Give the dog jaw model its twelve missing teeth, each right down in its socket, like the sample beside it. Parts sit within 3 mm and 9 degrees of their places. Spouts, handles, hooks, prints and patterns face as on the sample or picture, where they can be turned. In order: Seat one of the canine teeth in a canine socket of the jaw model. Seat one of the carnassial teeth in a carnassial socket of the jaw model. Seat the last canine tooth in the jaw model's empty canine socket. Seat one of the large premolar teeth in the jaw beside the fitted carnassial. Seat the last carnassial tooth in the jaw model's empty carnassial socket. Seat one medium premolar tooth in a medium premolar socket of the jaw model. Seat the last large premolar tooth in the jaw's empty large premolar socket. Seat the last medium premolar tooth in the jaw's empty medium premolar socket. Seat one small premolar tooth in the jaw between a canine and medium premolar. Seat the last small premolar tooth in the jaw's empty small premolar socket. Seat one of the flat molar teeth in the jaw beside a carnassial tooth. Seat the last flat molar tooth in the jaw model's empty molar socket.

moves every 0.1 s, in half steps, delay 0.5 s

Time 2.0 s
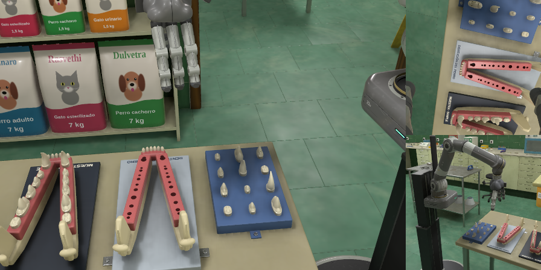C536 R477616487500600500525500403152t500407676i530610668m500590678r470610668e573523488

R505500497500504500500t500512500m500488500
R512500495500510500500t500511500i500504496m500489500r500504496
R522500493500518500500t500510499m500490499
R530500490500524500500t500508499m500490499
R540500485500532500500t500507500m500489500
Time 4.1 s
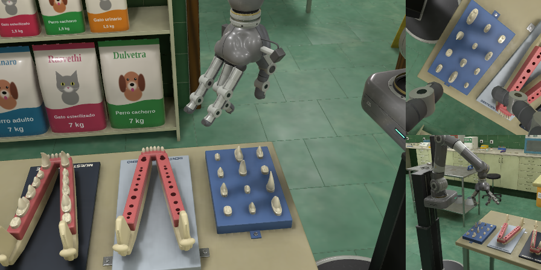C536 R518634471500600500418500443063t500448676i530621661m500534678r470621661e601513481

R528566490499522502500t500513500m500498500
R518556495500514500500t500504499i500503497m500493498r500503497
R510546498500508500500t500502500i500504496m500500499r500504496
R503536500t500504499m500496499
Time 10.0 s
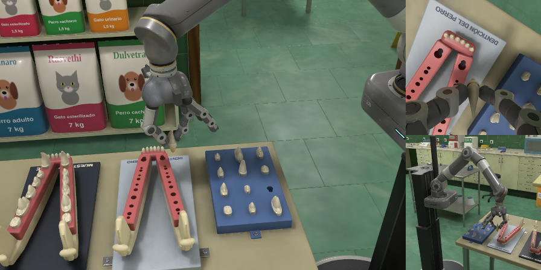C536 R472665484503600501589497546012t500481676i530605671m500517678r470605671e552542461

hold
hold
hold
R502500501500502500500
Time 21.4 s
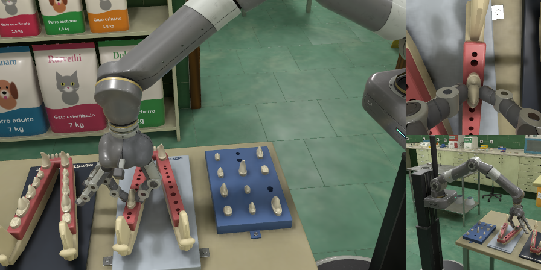C536 R453678445497600500400498507012t500482676i530609670m500517678r470609670e537559466

Rt500502499i500503498m500497499r500503498
R502502501t500501500i500501500m500499500r500501500
R502500501t500498500m500502500
R500498500t500497500m500503500
R500492500t500495500i500499501m500504500r500499501
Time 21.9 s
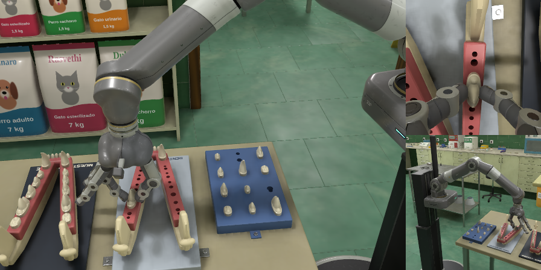C536 R453678445498600500400498507012t500482676i530609670m500517678r470609670e538559466

R500484500t500494500i500504497m500505500r500504497
R500470500i500510493r500510493
R505458504i500511492m500502500r500511492
R521454513500504500500i500511491r500511491
R546460527501508498500i500507494r500507494
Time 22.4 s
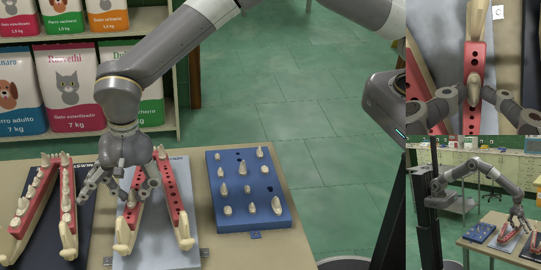C536 R454677445498600500400498507016t500480676i530609669m500519678r470609669e538558466

R578472545501512498500i500505496r500505496
R605484560498516499500
R619494570500520497500
R624498574500520497500i500502498r500502498
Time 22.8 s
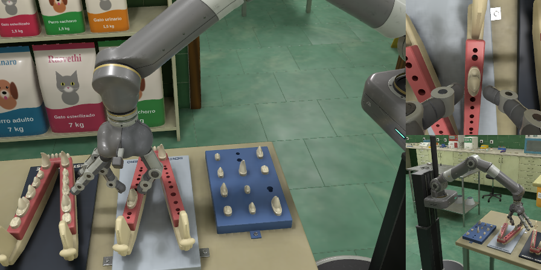C536 R454670446498600500400498507025t500475676i530618663m500523678r470618663e540555467

R625502573500520497500
R625506573501520496500
R622518570501520496500
R612528566500518497500
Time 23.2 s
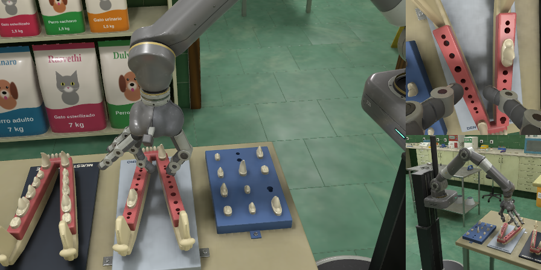C536 R473665456498600500402498518026t500474676i530623658m500523678r470623658e551540471

R587542552500514497500
R558552535500510497500
R528560517
R509560505
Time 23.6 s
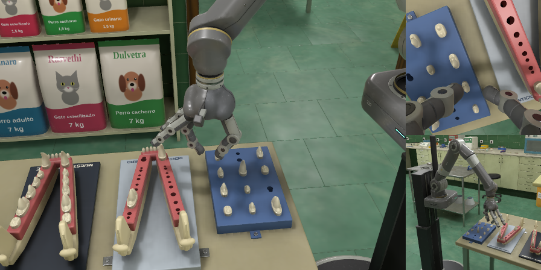C536 R501666472499600500406499533026t500474676i530625657m500523678r470625657e568526477

R503552500501500498500
R500540500
R500526500
R500514500
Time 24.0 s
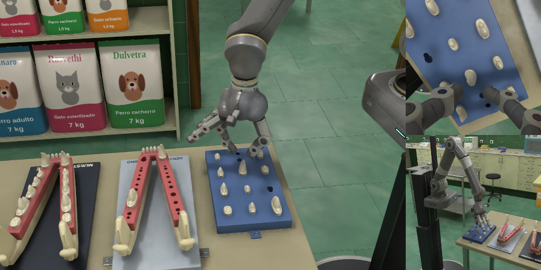C536 R519676482500600500409500542026t500474676i530625657m500523678r470625657e573523481

R500506500
hold
hold
Rt500505500m500495500
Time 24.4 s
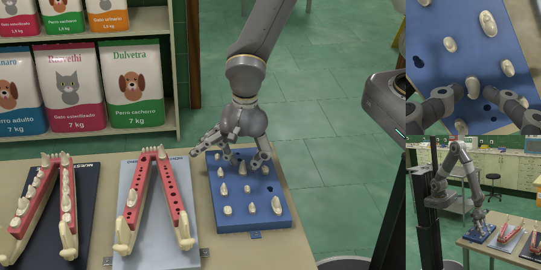C536 R519686482501600500409501542026t500474676i530625657m500523678r470625657e564529481

Rt500506500m500494500
hold
Rt500506500m500494500
Rt500503500m500498500
Rt500503499i500498502m500495498r500498502
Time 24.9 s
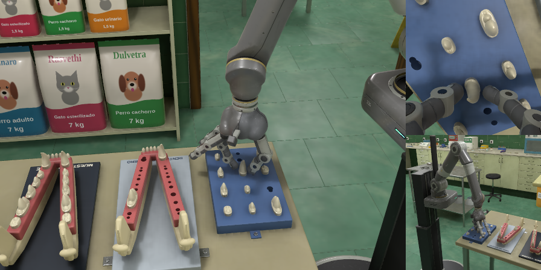C536 R519688482500600500409500542026t500474676i530625657m500523678r470625657e562530481

Rt500504498i500493506m500493497r500493506
R500494500t500505498m500491497
R500486500i500493506r500493506
R500470500i500493506r500493506
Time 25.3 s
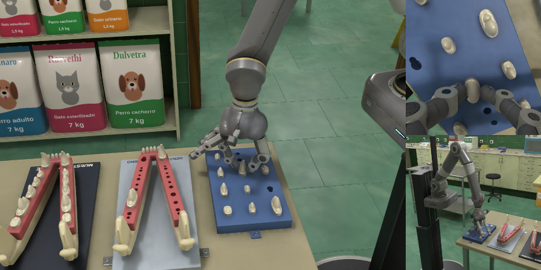C536 R519688482500600500409500542015t500480676i530625657m500518679r470625657e562530481

R500456500t500505498i500494505r500494505
R489440501i500497502r500497502
R475430502
R443422501500502500500
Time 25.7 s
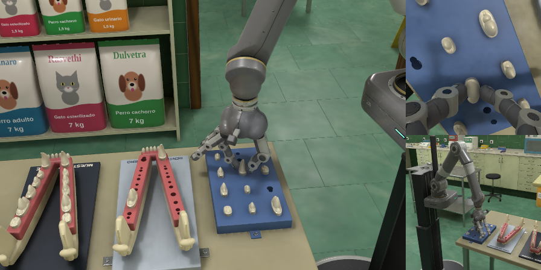C536 R519687482500600500409500542013t500480676i530619662m500517678r470619662e563529481

R416422501500504500500
R395434501501506498500
R381446502502504501500
R378464502502504501500
